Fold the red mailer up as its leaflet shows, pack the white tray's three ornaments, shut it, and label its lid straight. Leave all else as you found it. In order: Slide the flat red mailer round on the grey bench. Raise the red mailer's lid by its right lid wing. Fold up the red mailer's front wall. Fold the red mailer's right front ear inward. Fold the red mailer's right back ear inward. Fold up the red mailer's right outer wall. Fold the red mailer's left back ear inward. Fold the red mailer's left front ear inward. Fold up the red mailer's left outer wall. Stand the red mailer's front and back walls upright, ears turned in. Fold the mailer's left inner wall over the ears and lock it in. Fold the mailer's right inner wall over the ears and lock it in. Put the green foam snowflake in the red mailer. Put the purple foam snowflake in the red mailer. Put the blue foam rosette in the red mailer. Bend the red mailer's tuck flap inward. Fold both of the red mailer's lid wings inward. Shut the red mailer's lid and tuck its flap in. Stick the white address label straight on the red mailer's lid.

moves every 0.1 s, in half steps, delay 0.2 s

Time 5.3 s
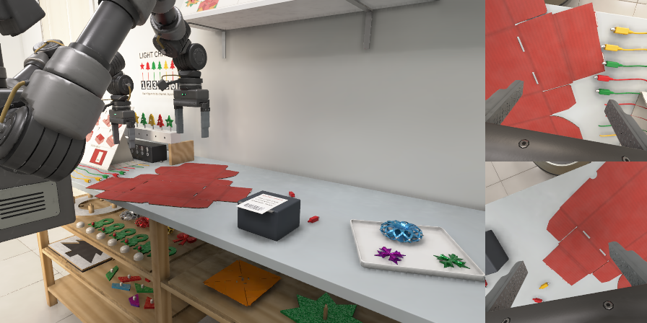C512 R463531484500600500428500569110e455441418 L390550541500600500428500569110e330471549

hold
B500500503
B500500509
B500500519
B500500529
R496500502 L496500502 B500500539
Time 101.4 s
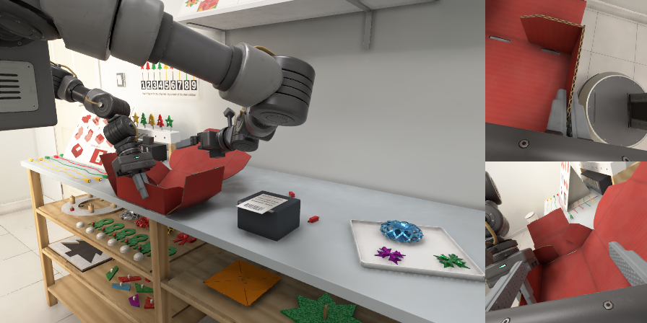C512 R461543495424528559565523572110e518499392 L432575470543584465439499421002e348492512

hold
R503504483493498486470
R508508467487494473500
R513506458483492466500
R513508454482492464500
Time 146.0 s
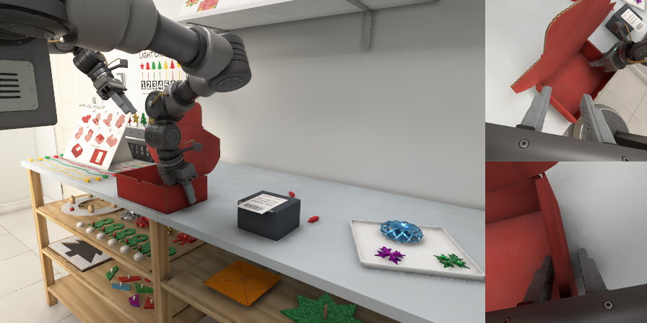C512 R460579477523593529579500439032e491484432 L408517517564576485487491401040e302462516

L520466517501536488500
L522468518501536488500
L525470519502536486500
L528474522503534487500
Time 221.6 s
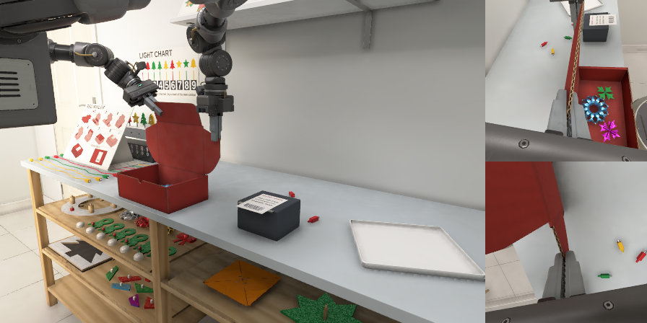C512 R480535485499600501562500578002e493442428 L433518518574561472443535426002e322467519

L493506495531500473500
L495506494531502473500
L495508494532502475500
L495508494532502475500
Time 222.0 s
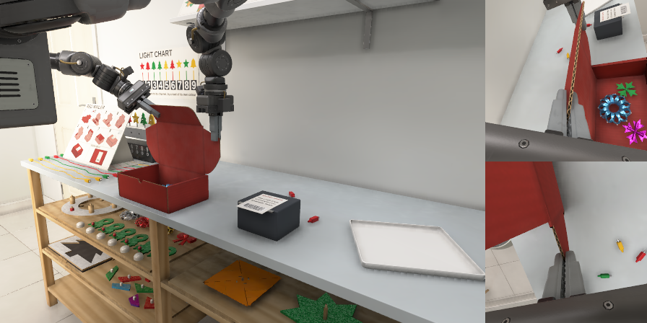C512 R480535485499600501562500578002e493442428 L432519516584552485451560437002e312473518

L495508494530502474500
L496508496527500478500
L497502499505502493500
L502496504485502510500
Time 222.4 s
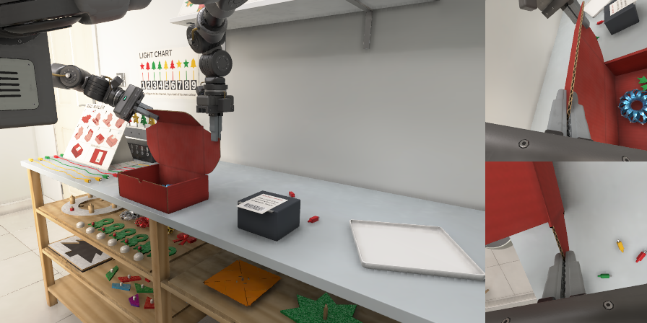C512 R480535485499600501562500578002e493442428 L431521515592539495463580453002e305480516

L504492504472500520500
L505492506469500524500
L504492507469500522500
L503494505470500521533
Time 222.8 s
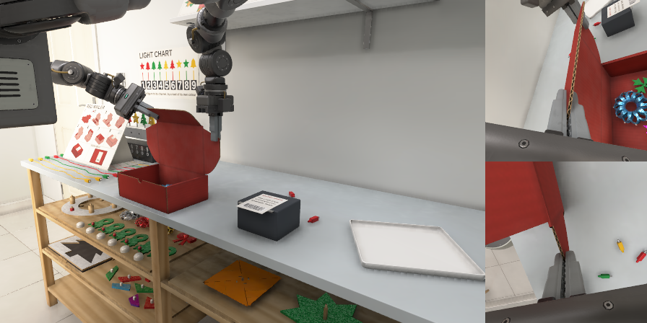C512 R480535485499600501562500578002e493442428 L431520516588545490457571444002e307479516

L503494505470500521500
L497492508472500520500
L471468519478500515500
L442448526488500512515
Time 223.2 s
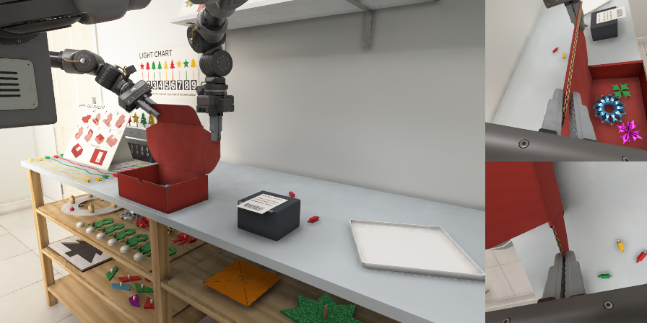C512 R480535485499600501562500578002e493442428 L432519517580556478447549431017e314472518

L437456531498496519500
L455478527503494528500e504436498
L478498522506494535500
L492510520508494539500
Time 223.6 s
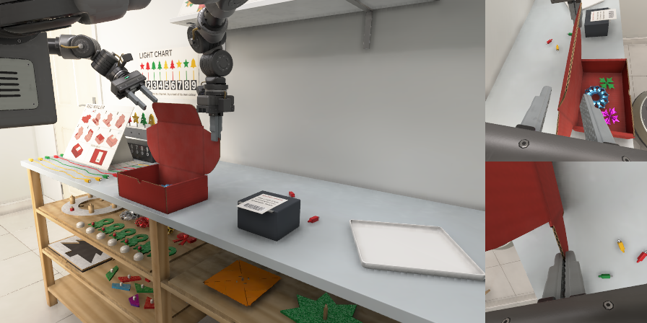C512 R480535485499600501562500578002e493442428 L421511523573564475443537427040e311464518

L496516520509494540500
L495516521510494539500
L492516520510492539500
L493516517510492538500
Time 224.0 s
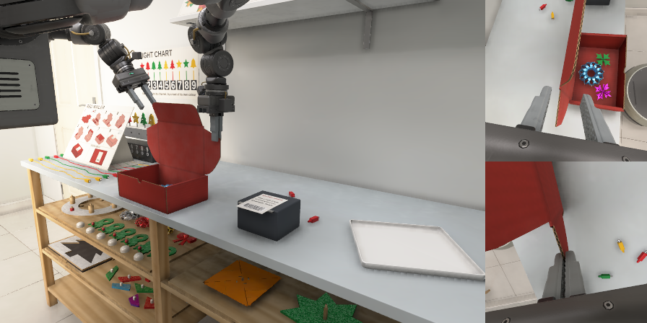C512 R480535485498600501562501578002e493442428 L419513527554582482438524426040e320452518

L495516516510492538500
L495518518510494539500
L494520519510494539500
L493524517510494538500e599478469
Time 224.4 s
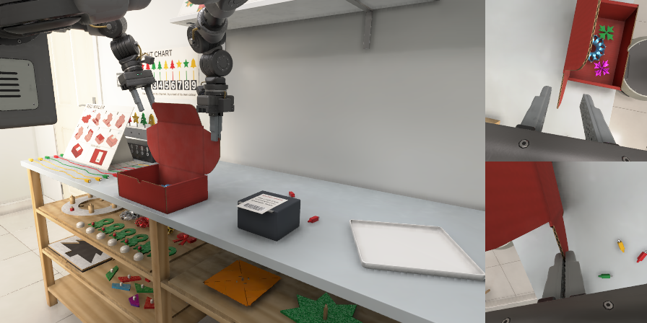C512 R480535485499600501562500578002e493442428 L417516531531595490437512423040e336444515

L494540514510494533500e591488468
L495560512507494528500
L495576507504496518500
L497574504
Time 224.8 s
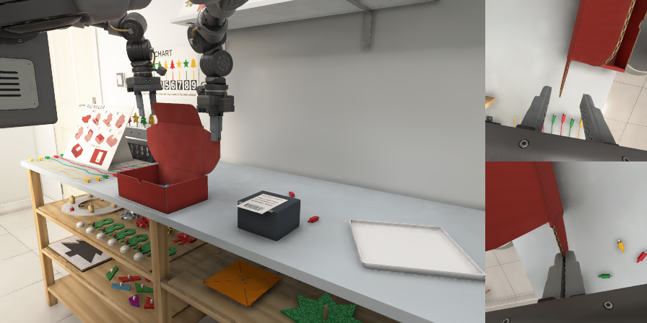C512 R480535485498600501562500578002e493442428 L416523534506600497439501421040e356439509

L498548501
L500516500
hold
L501498497502500499460
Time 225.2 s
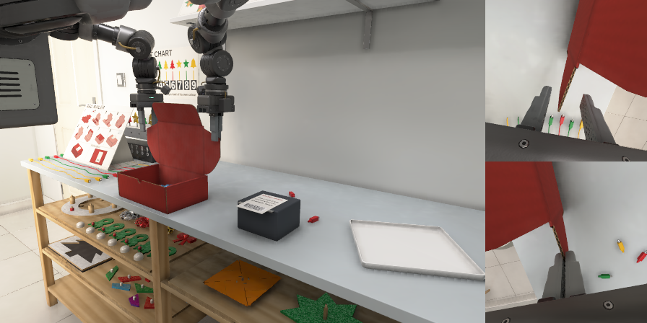C512 R480535485498600501562501578002e493442428 L416535535501600498440499420040e363447508

hold
hold
hold
hold
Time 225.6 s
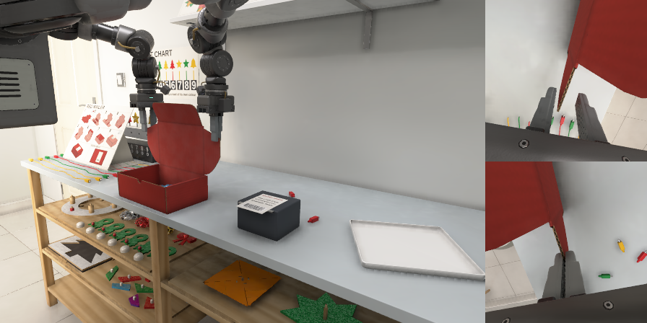C512 R480535485498600501562501578002e493442428 L416535535501600499440500420020e362447509

hold
hold
hold
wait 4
R494500496500516500500 L496500496500486500500
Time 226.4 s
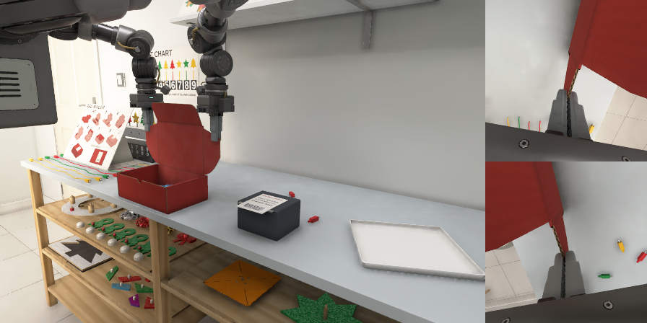C512 R480535485498600501562501578002e493442428 L416535535501600499440500420002e362447509

R490498494500532500500 L491500491500470500500
R487498491500538500500 L489500487500462500500
R484500490500538500500 L491500487498460501500
R484500490500538500500 L493500486500462500500
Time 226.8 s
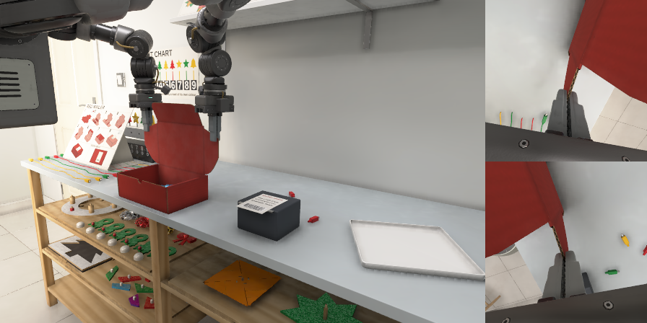C512 R479535484499600501573500568002e494442428 L415535534501600499451500413002e361447509

R486500489500538500500 L496500482500462500500
R485500492498538501500e502500499 L496500482500462500500e492494502
R483500493498538501500 L497500481500462500500e494492501
R484498495500538500500 L498500483500462500500e492496502
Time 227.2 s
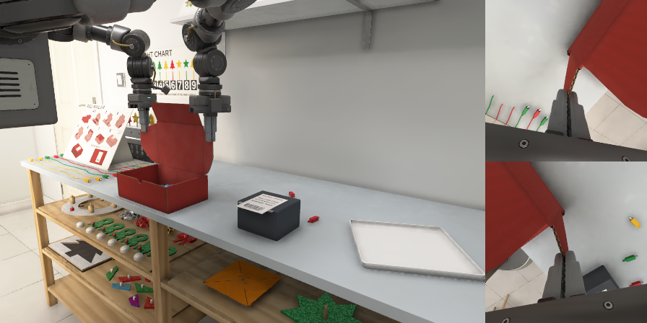C512 R476535482499600501589500546002e495444427 L413535531501600500477500403002e357448511

R482500495500538500500 L500500482500460500500e494496501
R483500497498538501500 L500500482498462501500e497492499
R483500497498538501500 L502500481498462501500e502498499
R481500498500538500500 L503500483500462500500e498502501
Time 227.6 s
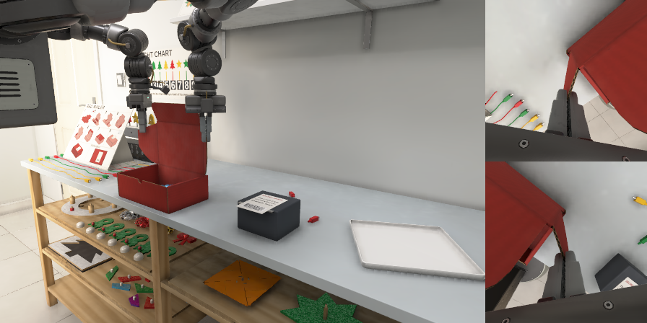C512 R473535481500600501597500524002e495444427 L413535528502600500501500400002e356447511

R481500498500538500500e494498505 L504500485500462500500e498504501
R480498501500538500500e486490507 L505500484500460500500e500496500
R483498502500538500500e488494508 L507500483500462500500e506492495
R484500503500538500500e491502509 L507500483500462500500e506494495
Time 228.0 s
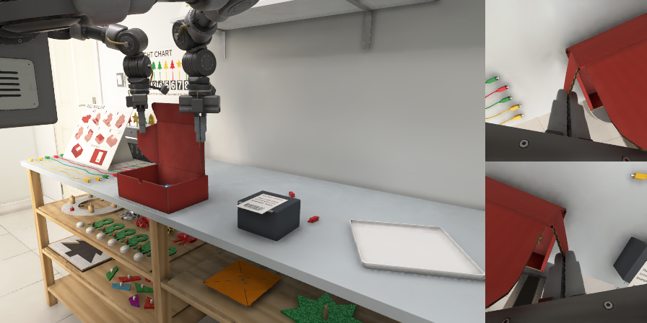C512 R469535481500600501600500493002e495445428 L414535524501600500532500405002e356447511

R484500503500538500500e491506509 L510500484500462500500
R485500505500538500500e488496508 L511500486500462500500
R483500506500536500500e485492510 L511500486500462500500e509498496
R484498508500536500500e485496510 L510500488500462500500e513492494
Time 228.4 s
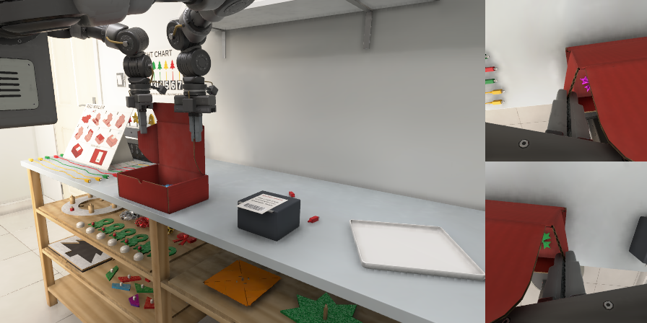C512 R466535481501600501594500465002e492445430 L415535520501600501557500418002e357446511

R484498508500538500500e487504511 L512500488500462500500e513496494
R485500510500538500500e487506511 L514500488500462500500
R487502509502534499500 L512500488502464499500
R485508496510520493500 L499506485509478491500
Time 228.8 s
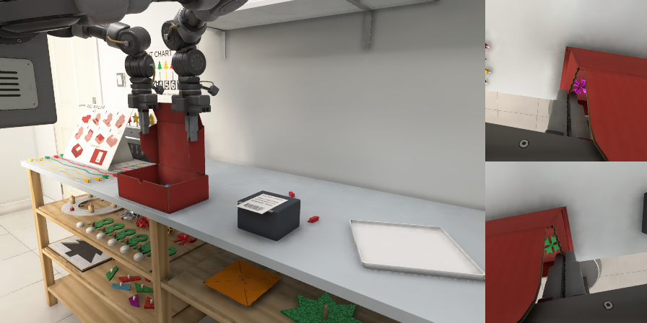C512 R462535483501600501581499441002e489444432 L417535518501600501577500437002e359445509

R482512482520506486500 L486514480519496484500
R480516472524498481500 L479518475524502481500
R480518472526498480500 L478520473526502480500
R481522476526500480500 L481522476526500480500
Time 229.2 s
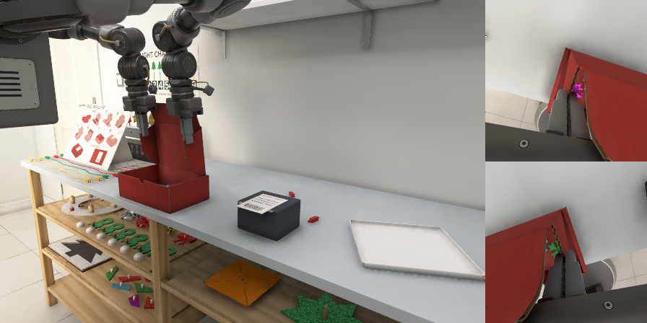C512 R459537482509599511573501432002e489445432 L417537515508599511584499446002e356446511

R484524477526500480500e469496519 L484526477526500480500
R485526478523498480500e452488528 L483528479526502480500
R487524478522496478500e441494534 L481528480527504482500
R489524478520490477500e443514535 L481528485524510486500
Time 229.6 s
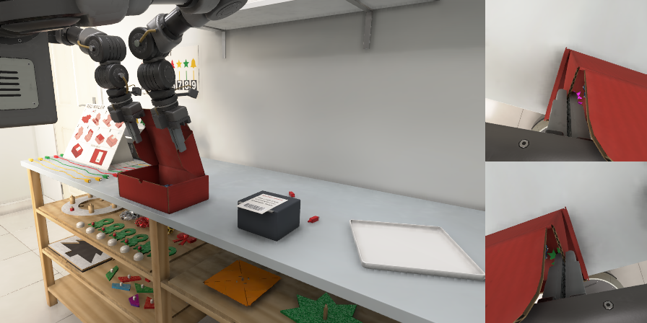C512 R456542476523593529574503433002e487446433 L413541509522593530584497446002e350449514

R493522481516486479500e438510533 L483524488524514490500
R496516488509490487500 L490516494516510497500
L496508497
R502500499
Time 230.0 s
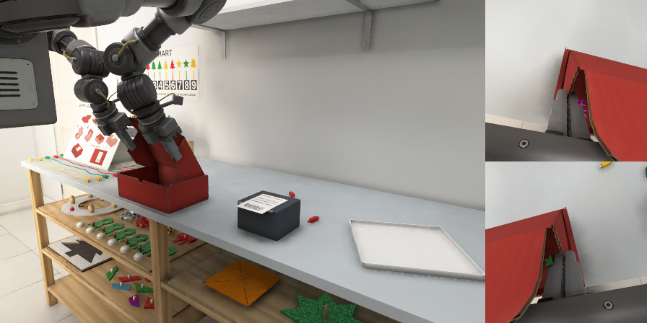C512 R454546472533584543579500439002e476446440 L409546507534583544580499440002e350455514

hold
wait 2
R500498500500500500518
hold
hold
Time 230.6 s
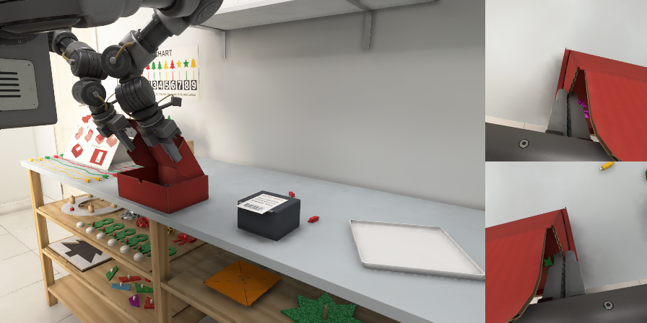C512 R454547472534583544579500439002e473447441 L409546506534583545579500439002e351456514

R500500500
hold
hold
hold
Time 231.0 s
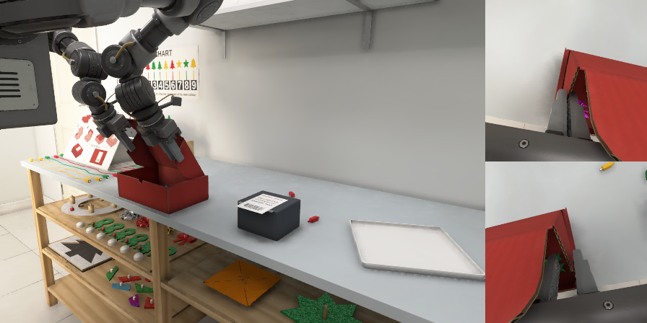C512 R454547472534583544580500439020e473446441 L409546506534583545579500439002e351456514

hold
R497496484502500504500
R490490456503500510500
R501492444503498519500
R528500453503496530500
R551508468505496538540
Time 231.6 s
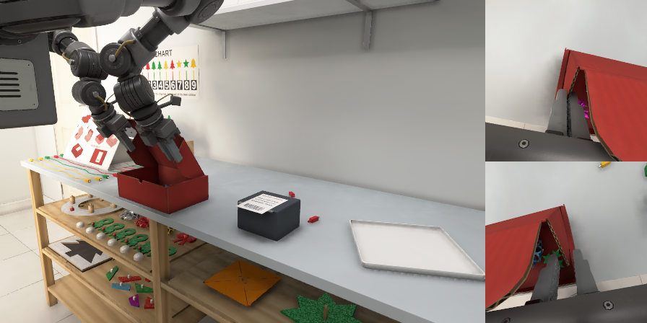C512 R453546468531584545579503439020e474446441 L409546506534583545579500439002e351456514

R560508482504496540540
R558506496506496539540
R551502513506492539540e624562334
R547500524506490539533e586550353
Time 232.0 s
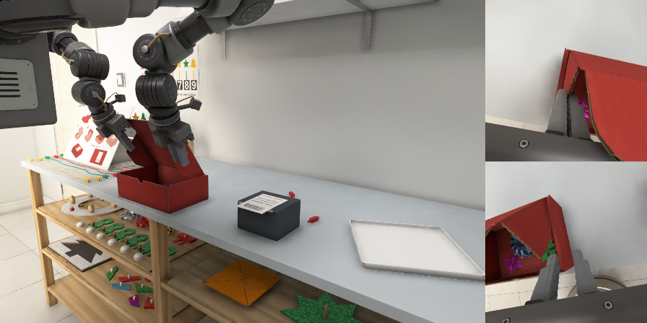C512 R460546461510587548578523442022e505451420 L409546506534583545579501439002e351456514

R548498530508490539500
R545498533508490539500
R541498538508490539500
R529498546508488539500
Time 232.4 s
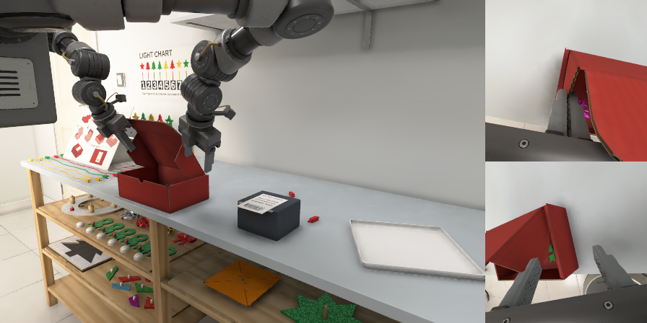C512 R471547464484585551571546447070e524462390 L409546506534583545579500439002e351456514

R516500555510486538500
R502500564509484536500
R492502571509484536500
R473506571508486530500
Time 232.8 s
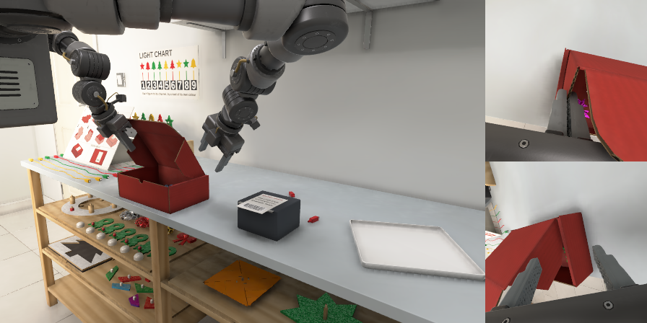C512 R477547473458574552560566456070e527470383 L409546506534583545579501439002e351456514

R445518565507490523500
R430526548504494513500
R435534521501498506500
R454530502e487520520
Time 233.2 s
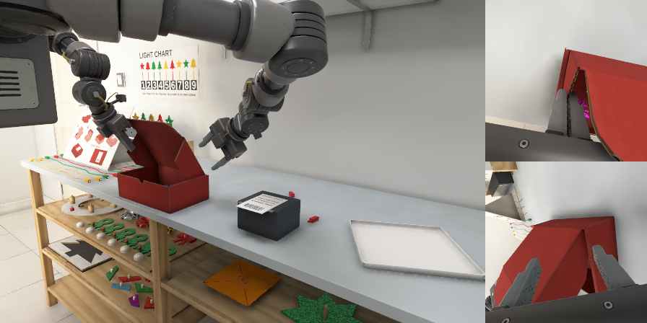C512 R471548487437559551548580465070e522479394 L409546506534583545579501439002e351456514

R479524497
R495516498 L500502500498500501518
R500518500
R500518500
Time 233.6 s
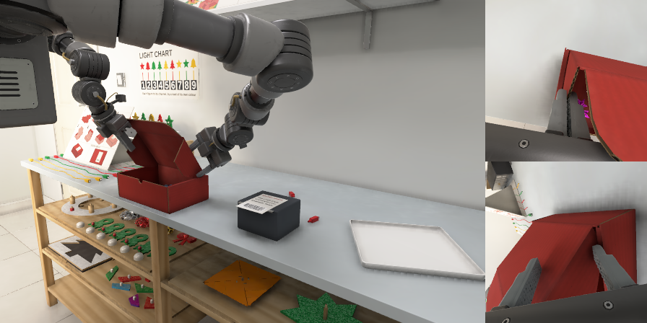C512 R462554490435557550546582466070e518484399 L409546506534583545579501439002e351456514

R499518498
hold
hold
hold
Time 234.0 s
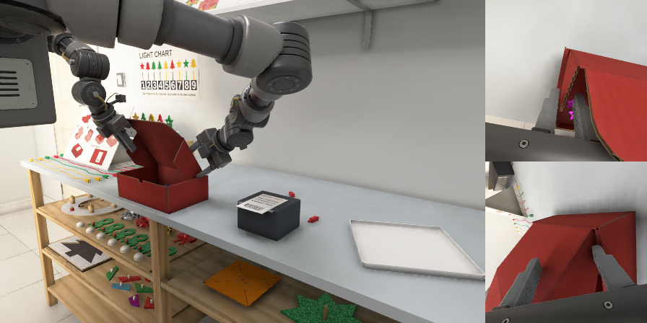C512 R462555490435557551546582467069e518485399 L409547506534583544579500439020e351456514

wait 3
L502500504
hold
hold
L501502502
hold
L499496498499500498480
L489464477
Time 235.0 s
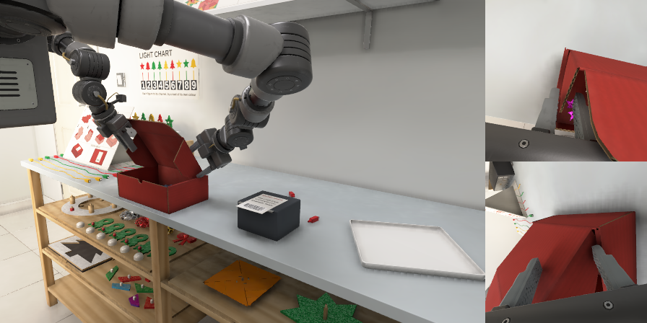C512 R462555490435557551546582467069e518485399 L409547506534583544579500439020e351456514

L482432455496504496500
L499426440488510488500
L524440435480516481500e455466504
L537450435475520477500
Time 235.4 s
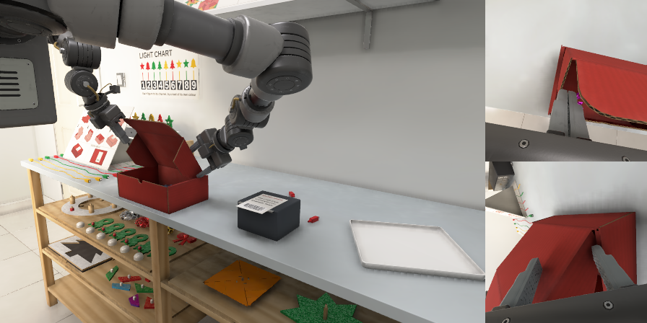C512 R462555490435557551546582467069e518485399 L407537500537583542578496437000e351450514

L542452435474522475500
L543450434474522475500
L543450434474522475500
L550450433476522474500
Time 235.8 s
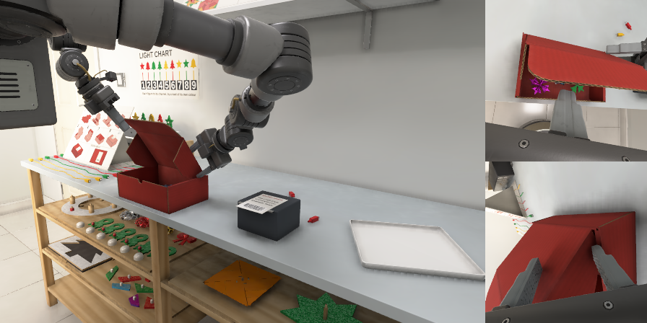C512 R462555490435557551546582467068e518485399 L414527486555581522566473430000e341446515

L560456437478522478500
L583472452486514485500e539520498
L597490470492506493500e573510491
L571500485e554504491
